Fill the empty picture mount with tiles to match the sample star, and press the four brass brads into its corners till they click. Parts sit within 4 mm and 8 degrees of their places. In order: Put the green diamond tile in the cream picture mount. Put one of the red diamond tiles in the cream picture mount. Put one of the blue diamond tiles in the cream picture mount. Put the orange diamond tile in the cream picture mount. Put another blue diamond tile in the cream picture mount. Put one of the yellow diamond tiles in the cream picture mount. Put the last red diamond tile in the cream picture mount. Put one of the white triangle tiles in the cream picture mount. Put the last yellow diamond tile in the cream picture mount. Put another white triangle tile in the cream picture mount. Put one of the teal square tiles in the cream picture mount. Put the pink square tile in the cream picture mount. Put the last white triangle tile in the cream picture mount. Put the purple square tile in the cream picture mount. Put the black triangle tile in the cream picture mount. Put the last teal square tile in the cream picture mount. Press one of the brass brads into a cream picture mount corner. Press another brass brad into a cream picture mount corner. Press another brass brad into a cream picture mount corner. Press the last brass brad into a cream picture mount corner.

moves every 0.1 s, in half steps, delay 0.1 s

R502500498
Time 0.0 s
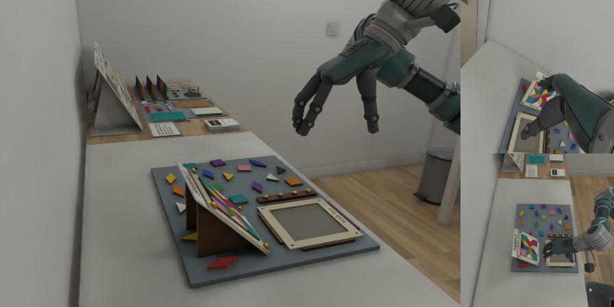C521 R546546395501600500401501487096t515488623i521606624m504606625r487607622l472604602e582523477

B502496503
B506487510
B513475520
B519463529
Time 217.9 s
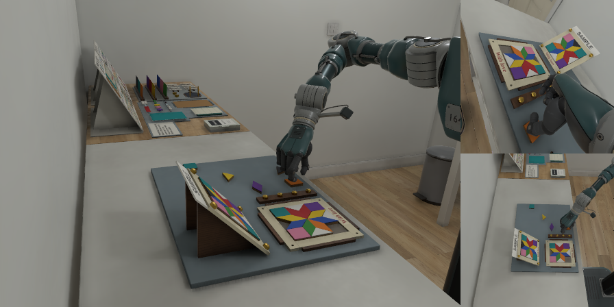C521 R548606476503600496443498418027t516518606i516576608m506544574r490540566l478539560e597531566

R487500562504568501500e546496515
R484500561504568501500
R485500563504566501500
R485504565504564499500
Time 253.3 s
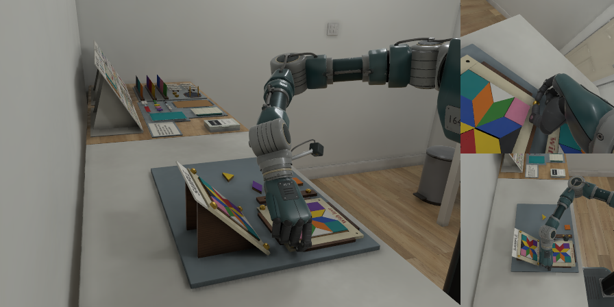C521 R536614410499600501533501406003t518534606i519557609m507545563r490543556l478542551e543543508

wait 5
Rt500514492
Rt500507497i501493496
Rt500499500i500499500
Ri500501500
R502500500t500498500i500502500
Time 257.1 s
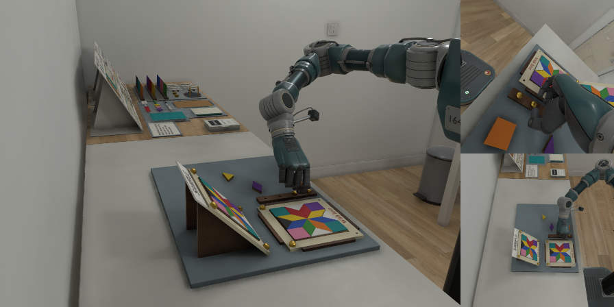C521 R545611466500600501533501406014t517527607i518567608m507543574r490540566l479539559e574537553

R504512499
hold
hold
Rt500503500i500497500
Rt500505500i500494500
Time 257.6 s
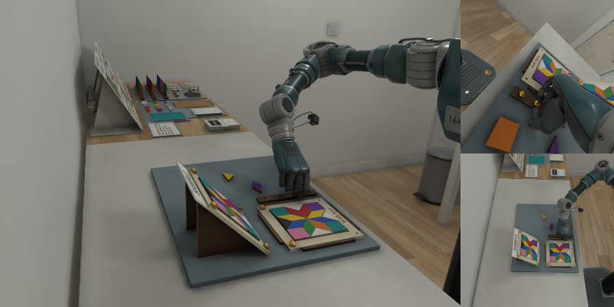C521 R545613466500600501533501406014t517527607i518567608m507543574r490540566l479539559e573538553

hold
Ri501494500
Ri501494500
Rt500502500i501494500
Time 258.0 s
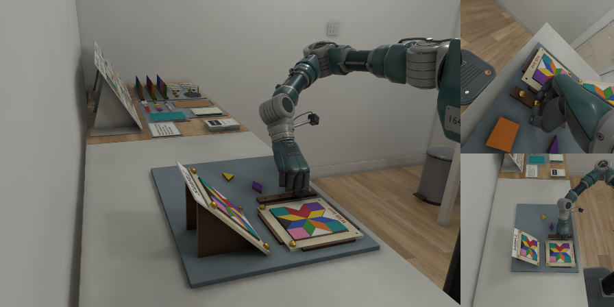C521 R545613466500600501533501406005t517532607i518560608m507543574r490540566l479539559e573538553

Rt500503500i500494500
Rt500504499i500499499
Rt500500499i500498498
Rt501503498i501495497m500500498r500501498l500500498
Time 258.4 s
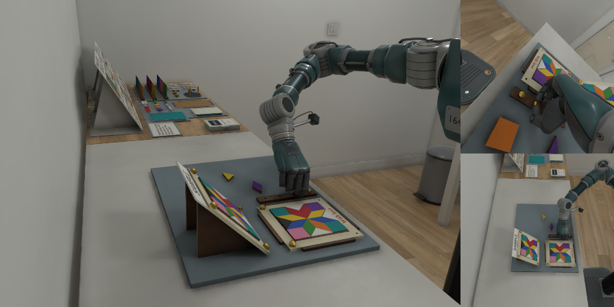C521 R545613466500600501533501406002t517533607i518557609m507543574r490540566l479539559e573538553

Rt501503498m500500497r500500497
R502492498m500500497r500500497l501500497
R503484497m500500497r500500497e500492500
R510472490t500503498m500500497r500500497l501501498e500486502
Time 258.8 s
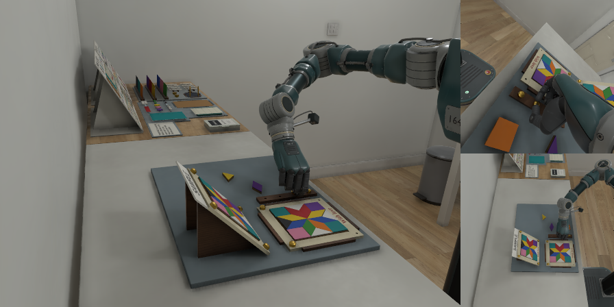C521 R545612466500600501533501406002t518533607i518557609m507543572r490540563l479539557e573538553

R517466476t500502498i501496498m500500497l500500498
R536476449502500500500m500500497r500501498l500501498
R551494425m500500499l500500499
R557502412r499501500
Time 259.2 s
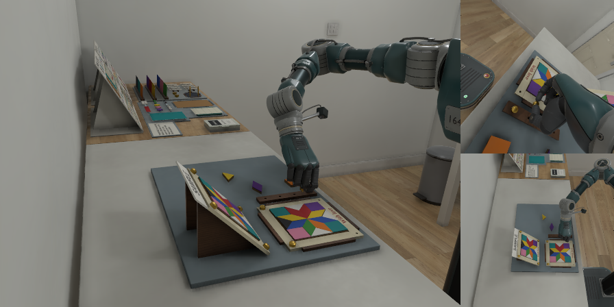C521 R550607458500600502533502406002t518533607i519557609m507544567r490541560l479540554e571536552

R559504412
R561504413e447506442
R561504413498500498500
R558502416t499502498
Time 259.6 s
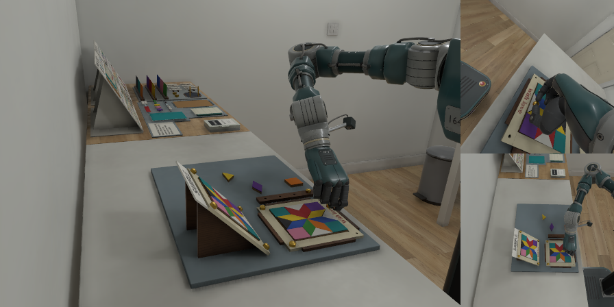C521 R562608439500600502533502406002t518533607i519557609m507544568r490541560l479540554e560538540

R553504423
R539508443i501495497m500501499r500501499
R525512466t500503498l500501499
R513508485m500500498
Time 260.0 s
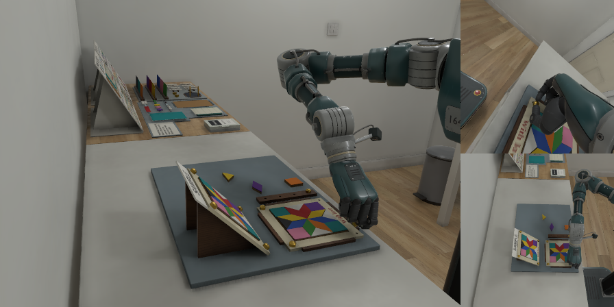C521 R572610424500600502533501406002t517533607i519557609m507544567r490542559l479540554e550542525

Rt500502498r500500499
Ri500496498m499500500r500499500l501500500
Rm500500501r500500501l501499501
R502502498m500500502
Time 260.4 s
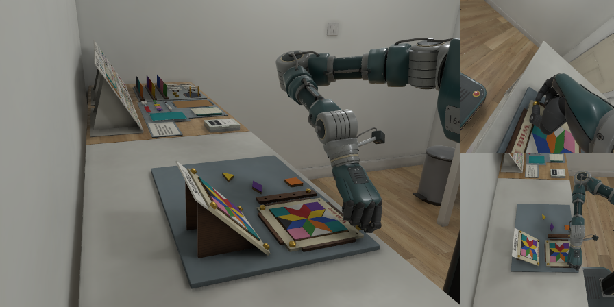C521 R572610423500600501533501406002t518533607i518557609m506544566r490541559l478541553e549543523

R499504496r500500501
R497506495
R499506496
R502506498
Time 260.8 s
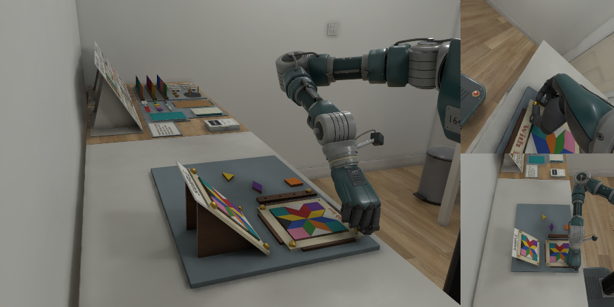C521 R572611422500600501533501406002t518533607i518557609m507544568r490541560l479540554e549544522

R502506500
R502506500
hold
hold
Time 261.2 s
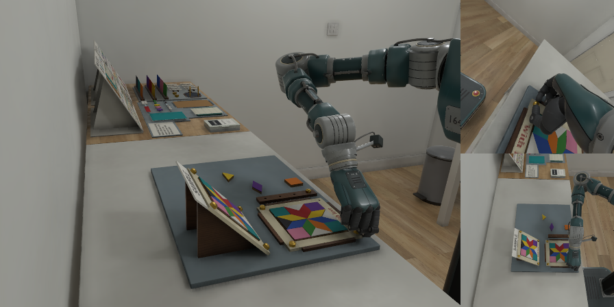C521 R572613422500600501533501406002t518533607i518557609m507544568r490541560l479540554e549544522

hold
R502502498t499504498i501494497
R502506498t500505497i502492496m500500498r500501498l500501499
R502508500t500506497m500500497l500501498
R502512500t500507496i502491495r500501497
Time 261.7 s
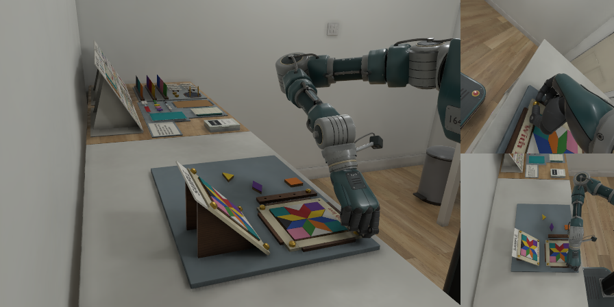C521 R572613422500600501533501406002t518533607i519557609m507544566r490542559l478541554e549545522

R502516500t500509495i501489494m500501498l500501498
R502518500t500510495i501488494m500501498r500501498
R502518500t501512494i502487493
R502516498t502513494i503485492
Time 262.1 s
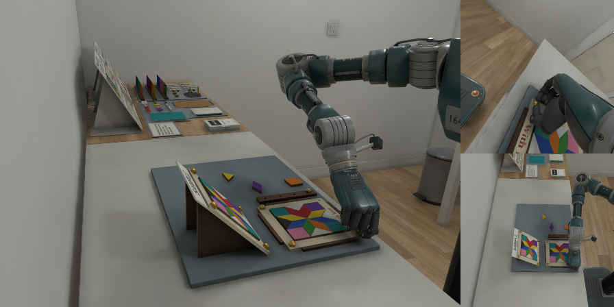C521 R572613423500600500533500406003t517533606i518557608m507545563r490543556l478542551e549545522

R502510498t502514493i503485491
R504502499
hold
hold
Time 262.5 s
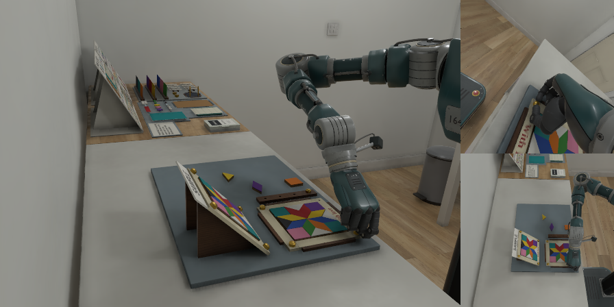C521 R572613422500600501533501406003t517533607i518557609m507545563r490543556l478542551e549545522

R502500500
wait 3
Rt501512494i503487492
Rt500505497i501494497
Rt500499500i500501500
hold
Rt500497500i500502500
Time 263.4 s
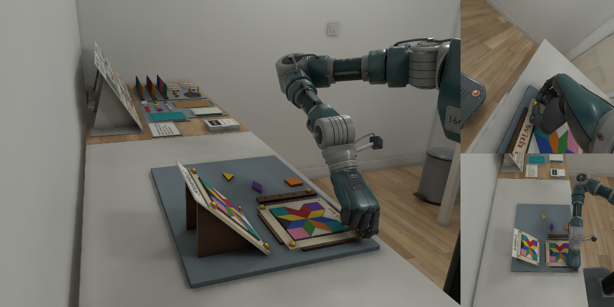C521 R572613422500600501533501406003t518533607i518557609m507545563r490543556l478542551e549545522

Rt500497500i499503500
Rt500495500i499505500m500500501
Rt500494501i499509499m500499505r500500503l500500503
Rt500497500i500507499m500500506r500500504l501498505
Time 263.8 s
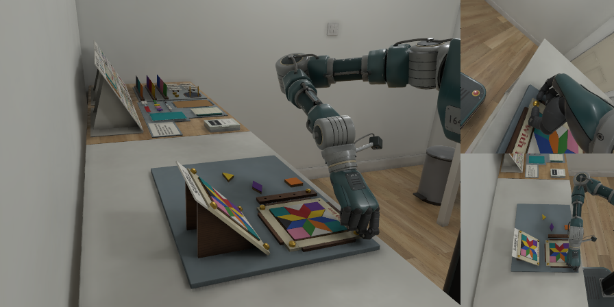C521 R571613423500600501533501406010t518528607i518562609m507545564r490543556l478542551e549545522

Ri500504499m500500506r500499504l501497504
R504498499t500501499m500500506r500496505l501498504
R502486502m500499505r500497504l500499504
R498472509r500498503l500500503
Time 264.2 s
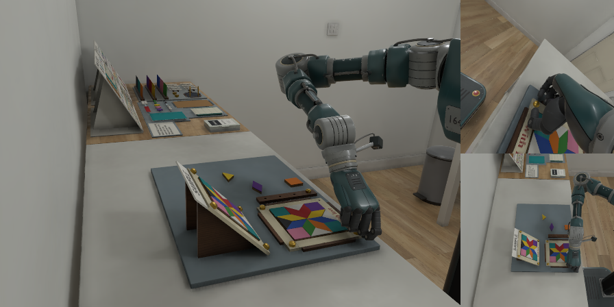C521 R572613423500600501533501406014t518526606i518568608m507544572r490540563l479539557e549545522

R487470536i500499500r500500502
R476476567
R468486587r500501501
R465494593
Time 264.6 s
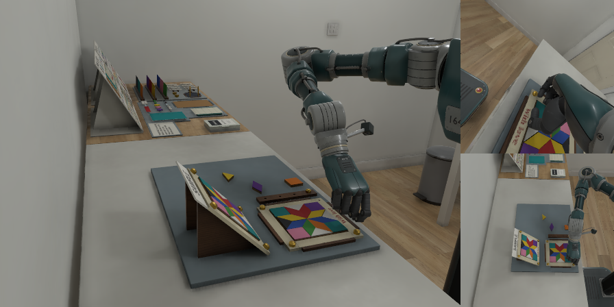C521 R568608431500600501533501406014t518527606i518567607m507543574r490539565l478539559e554541532

R463498594
R463500594502500502500
R464502590
R467502585
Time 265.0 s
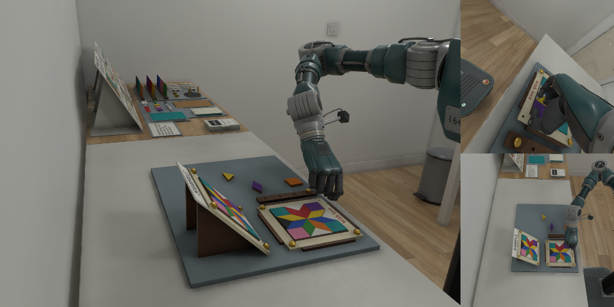C521 R560607452500600501533501406013t518527606i518567607m507543574r490540566l479539559e569538549

R474504569
R481506547
R493504524
hold
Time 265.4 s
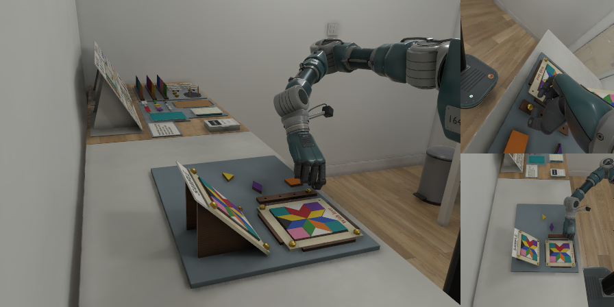C521 R554608468500600501533501406013t518527606i518567607m507543574r490540566l479539559e579536557

R502500500
hold
hold
R504508499
R506518501
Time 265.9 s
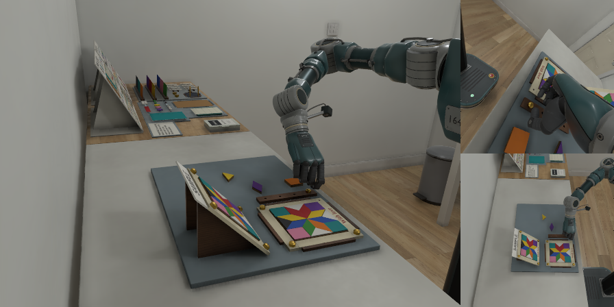C521 R554608468500600501533501406013t518527606i518567607m507543574r490540566l479539559e580536558

R504522501
R504520501
R504514499
hold
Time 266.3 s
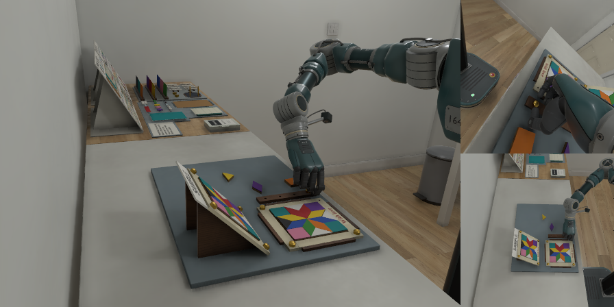C521 R555613469500600501533501406013t518527606i518567607m507543574r490540566l479539559e579537557

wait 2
Rt500504500i500496500
Rt500505500i500495500
Ri500495500
Ri501495500
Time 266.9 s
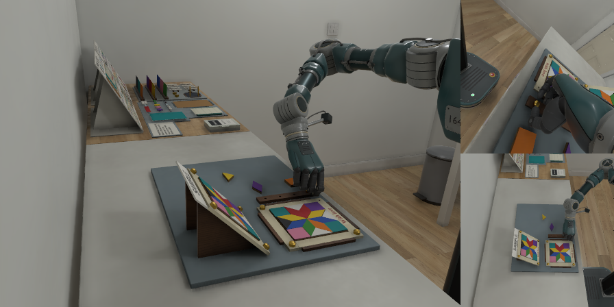C521 R555613469500600501533501406009t518530606i518564608m507543574r490540566l479539559e579537557

Rt500502500i501495500
Rt500502500i501495500
Rt500503500i500495500
Ri500498500
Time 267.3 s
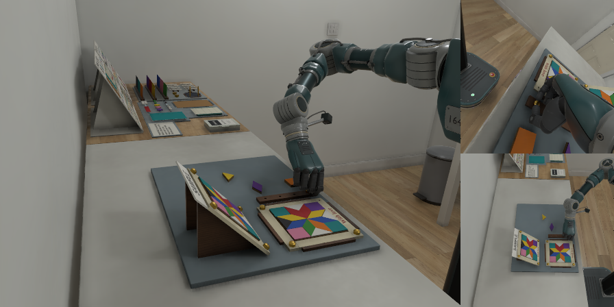C521 R555613469500600501533501406003t518533606i519558608m507543574r490540566l479539559e579537557

Rt500501499i500498499
Rt501503498i501497498m500500497r500500497l501500497
R502498500
R504492499t501504498i501495498m500500497r500500497
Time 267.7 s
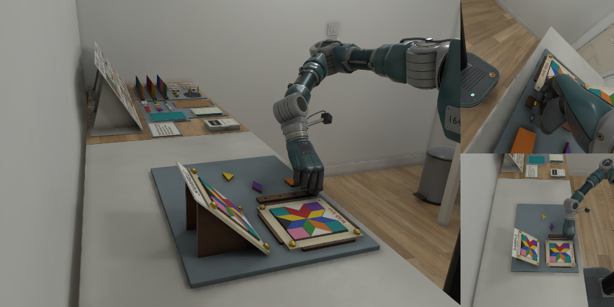C521 R554613469500600501533501406002t518533607i519557608m507543572r490540564l479539558e579537557

R505482497t500504498m500500497r500500497l500500498
R506470490m500500497l500500498
R512470479m500500497r500500497l500500498
R524486460e479494488
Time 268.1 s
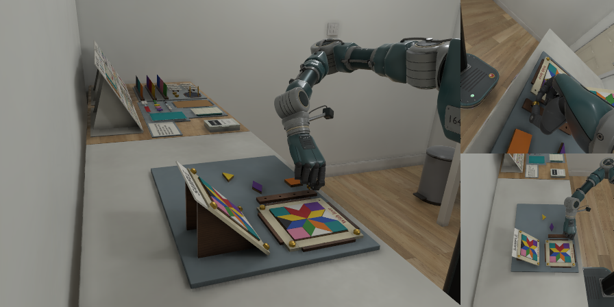C521 R555608468500600501533501406002t518533607i519557609m507544568r490540561l479539555e580536558

R526502451i501495497m500500497r500501498l500501498
R520512461
R514514479
R509508492m500501499r499501499l500501499
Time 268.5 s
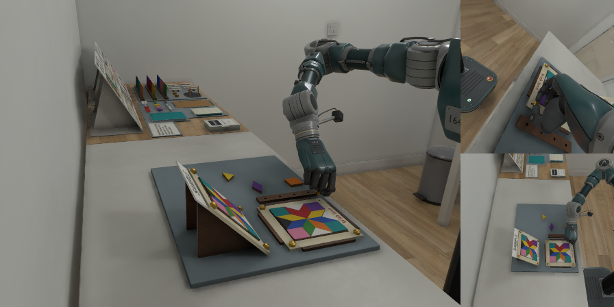C521 R559609459500600502533502406002t518533607i519557609m507544565r491541558l479540553e574536554

hold
hold
hold
R502504498
R499508496
